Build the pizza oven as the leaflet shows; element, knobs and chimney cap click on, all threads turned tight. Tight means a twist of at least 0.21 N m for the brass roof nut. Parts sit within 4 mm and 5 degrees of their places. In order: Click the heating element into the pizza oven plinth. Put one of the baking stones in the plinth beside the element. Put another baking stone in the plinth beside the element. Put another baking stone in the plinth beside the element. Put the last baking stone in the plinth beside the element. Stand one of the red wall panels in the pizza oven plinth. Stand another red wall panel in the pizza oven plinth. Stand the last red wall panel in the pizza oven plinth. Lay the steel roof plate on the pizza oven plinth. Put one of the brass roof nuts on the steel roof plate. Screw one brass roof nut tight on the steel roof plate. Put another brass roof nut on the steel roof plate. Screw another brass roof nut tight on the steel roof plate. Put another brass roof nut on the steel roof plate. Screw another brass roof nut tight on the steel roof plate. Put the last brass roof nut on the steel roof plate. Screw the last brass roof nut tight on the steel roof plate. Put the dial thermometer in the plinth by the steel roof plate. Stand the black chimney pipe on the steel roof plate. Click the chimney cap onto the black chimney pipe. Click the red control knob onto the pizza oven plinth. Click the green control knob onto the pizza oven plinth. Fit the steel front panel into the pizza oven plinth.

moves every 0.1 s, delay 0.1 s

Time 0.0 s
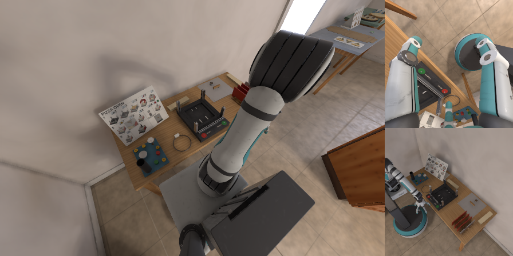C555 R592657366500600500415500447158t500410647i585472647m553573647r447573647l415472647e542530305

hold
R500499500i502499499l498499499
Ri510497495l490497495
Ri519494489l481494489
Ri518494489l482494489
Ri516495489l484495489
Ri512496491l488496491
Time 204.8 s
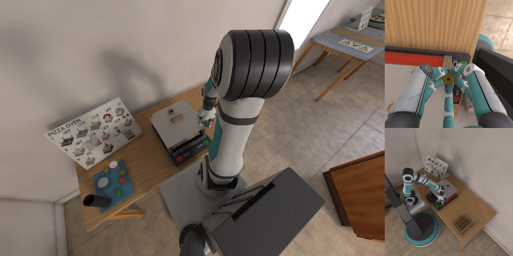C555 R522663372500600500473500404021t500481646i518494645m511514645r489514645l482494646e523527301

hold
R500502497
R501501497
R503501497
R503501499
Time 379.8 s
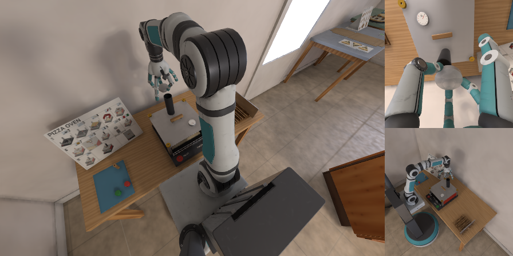C555 R462612397500600499412500548051t500468646i590471645m519527646r480528646l411471645e509531309

R503512501
R502504500
hold
R501500499
hold
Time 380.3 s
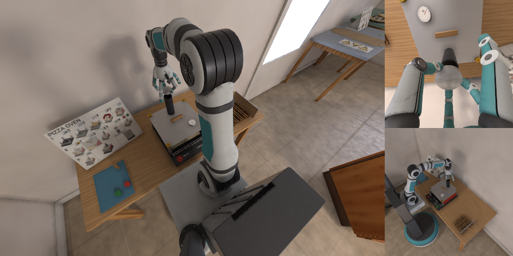C555 R464618399500600500412500548051t500468646i590471645m519527646r480528646l411471645e509532311

Ri499500500r519472482
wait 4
R501503499
R501508498
R501510498
R501510499
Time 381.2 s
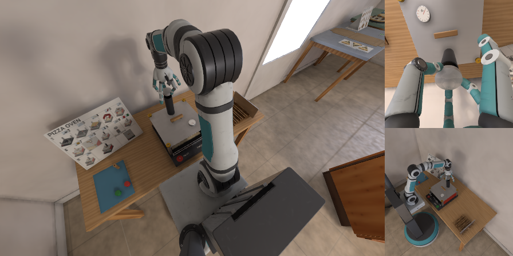C555 R464620399500600500412500548051t500468646i589471645m519527646r479528646l411471645e509532311

R501508499
R501506499501499501500
R501505499
R502504499500500500500t500533481m482472482r520472482
R502503500
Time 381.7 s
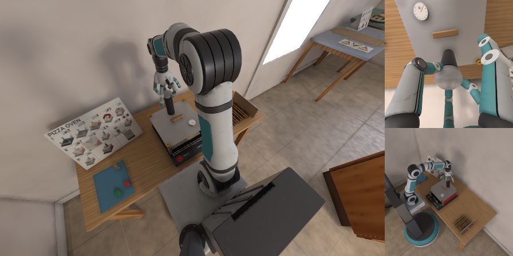C555 R464625399499600500412499547051t500468646i589471645m519527646r479528646l411471645e509532312

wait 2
R501498499
R501499499
R501503499
R501507499
R501509500
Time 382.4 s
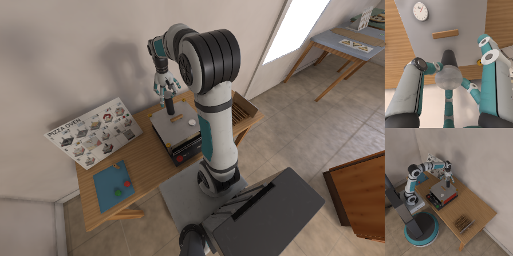C555 R464626399500600500412500548051t500468646i589471645m520527646r480528646l411471645e508532312

R501511499
R501512499
R501511500t500535479m481474483r519474484
hold
hold
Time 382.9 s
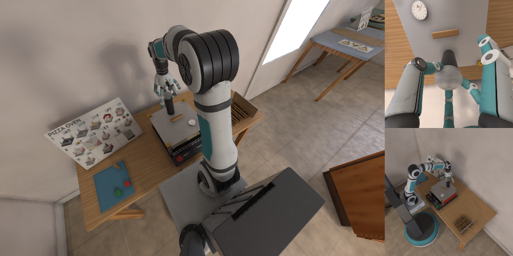C555 R463628399500600501412499548051t500468646i589471645m520527646r480528645l411471645e508532314

R501504500t500519492m490486494r510486494
R501498500t500499500m500499500r500499500
R501498500m500499500r500499500
R501498499m500500499r500500499
Rt500501500r500501500
Rt500500499m500501500
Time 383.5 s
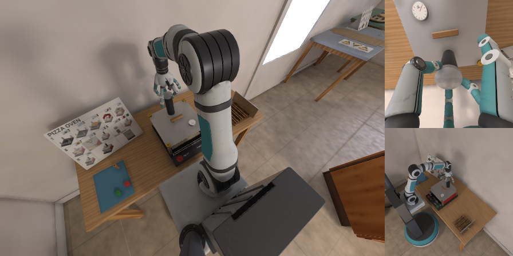C555 R464627399500600500412500548056t500465646i589471645m521528646r479529646l411471645e508532313

Rt500496499i502499499m503504500r498504500l498500499
Rt500492500i512496493m505507500r495506500l489496494
Ri513496492l487496492
Rt500496501i513496492m502504500r498503500l487496492
R502494500i511496492l488496491
R502488500i509497494
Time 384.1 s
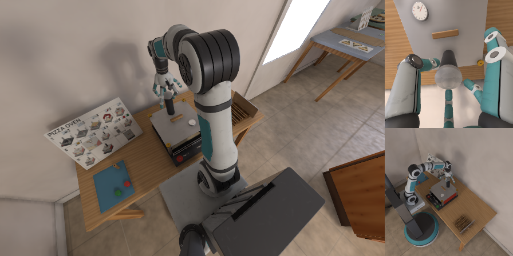C555 R464627399500600500412500548070t500457646i601467638m525535646r474535646l399467638e508532313

R502476499i507498494l493497494
R501464498t500501500i506498495l494498495
R496460491t500504500m498497500r502497500
R491463481500501501500t500508500m496494500r504494500
R485478471501502501500t500510500m494491500r506492500
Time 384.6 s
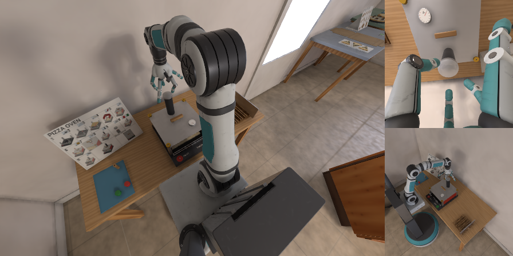C555 R463613397500600500412500548069t500458647i610464632m525535646r475535646l388464630e510531309

R481496463501503501500t500510500m494491500r506491500
R478514458501503501500t500505500m498496500r503495500
R477524455501504502500t500504500m497496500r502496500
R477529454501504502500m499499500r500499500
R477531454501504502500t500510496i499500500m495493497r505494497l503501503
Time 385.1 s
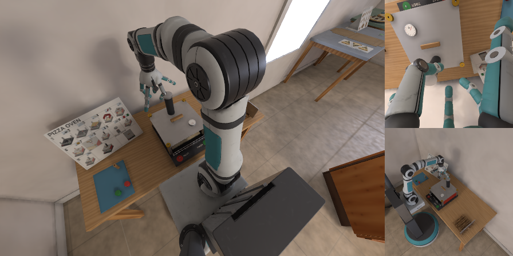C555 R452614378498600503415497553047t500470647i611464630m519526646r481526646l387463629e513527297

R476531454501504502500t500501500i501500499m499499500r501499500l499500500
R477531454501505502500t500504499m498497499r502498499l500500501
R477532454501505503500t500495502i503499498m501502502r499501502l499500499
R477532455501504503500i504499496
R477532455501504502500i503499497
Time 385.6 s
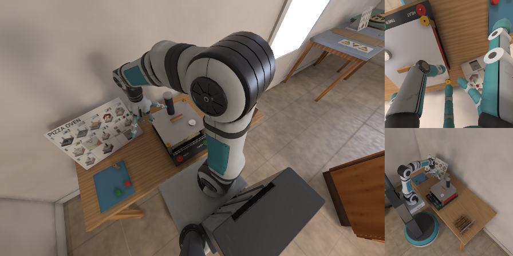C555 R438631353495600506420493560038t500475646i610464632m516522646r483523645l388464630e513526291

R477532455501505502500
R477532455501505503500
R477531455501505503500
R477532455501505502500
R476532455501504502500
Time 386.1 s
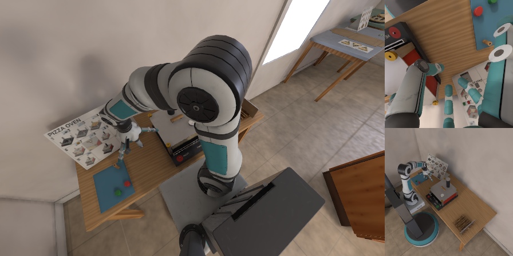C555 R425649329493599509426488566042t500471647i613463629m517524647r483524647l387464629e506528290

R476532455501504502500
R476531455501504502500
R476532455501504502500
R476532455501503502500
R479531459501503502500
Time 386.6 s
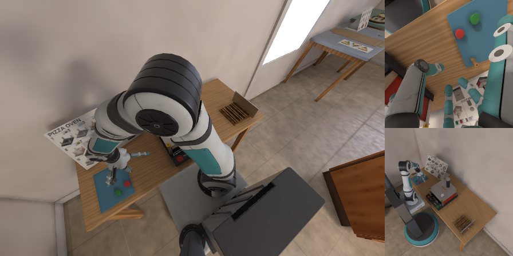C555 R411666305491599513432484572042t500471647i613463629m517524647r483524647l387464629e489533287

R482530465
R489527478500501501500
R495523490
R499514498
R501505500
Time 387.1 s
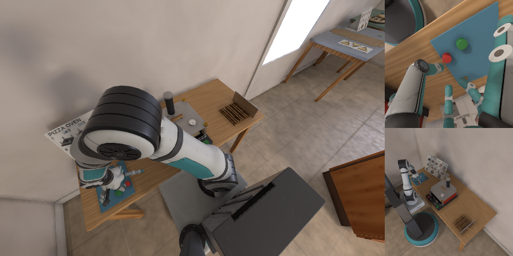C555 R403682290490598515435482574042t500471647i613463629m517524647r483524647l387464629e474541282

hold
R501499500
hold
hold
hold
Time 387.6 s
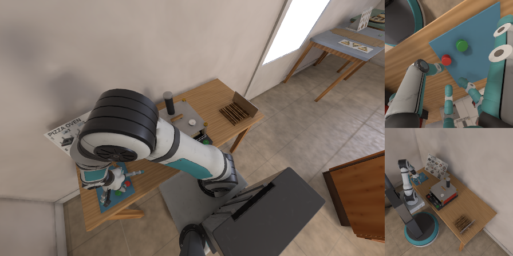C555 R403684290490598515435482574042t500471647i613463629m517524647r483524647l387464629e473542282

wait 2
R502504500
R502510500
R502521500
R501528500
R501529500
R501525500t500502500m499498500r501498500
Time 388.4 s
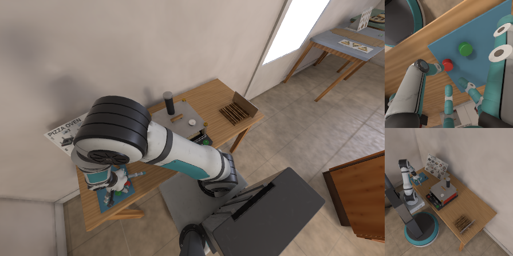C555 R403692290490598515435482574042t500471647i613463629m517524647r483524647l387464629e467546282

R502518500500501500500t500505500m497495500r503495500
R502511500t500508500
R501504500t500505500m497495500r504496500
R501501500t500505500m496495500r504496500
Rt500501500m499499500r501499500
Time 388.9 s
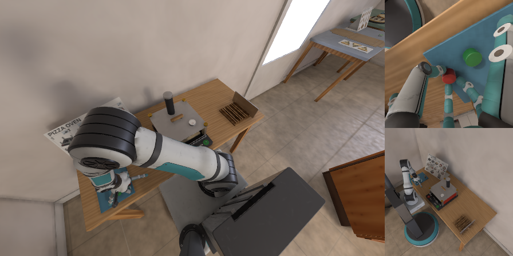C555 R403701290491598515435483574031t500478647i613463629m514519647r486519647l387464629e461552282

Rt500509496i498501502m495493496r505493496l502500502
R501498500t500519489i494502505m490486490r510486490l506502505
R501492500t500524484m487482486r513482486
R501484500t500523485i494502505m487483487r513483488l506502505
R502471501t500525483i494502505m486482486r513482487l506502505
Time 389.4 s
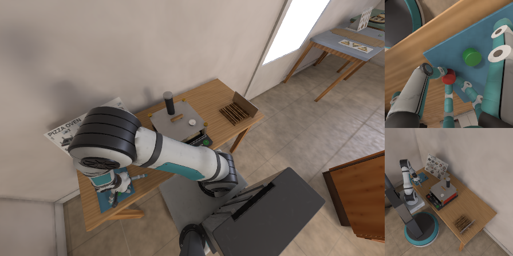C555 R403700290491598515435483574023t500481646i609465633m512516646r488516645l392465633e462551282

R505461503i494502505r514482487l506502505
R518460509t500525483i494502504m486481486l506502504
R531464516i494502504l506502504
R542467522i493502504l507502504
R547469526i493502504l507502504
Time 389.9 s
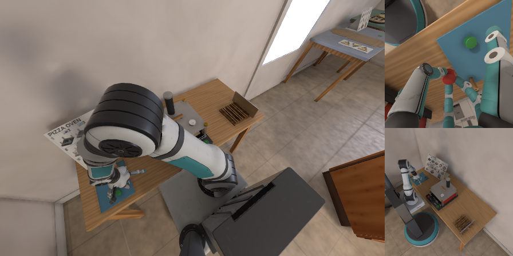C555 R410682293490598515435482574023t500481645i600468639m512516645r488516645l400468639e478539284

R547471526i493502504l507502504
R543474523500500499500i493502504l506502503
R534480517
R523487512
R511493507
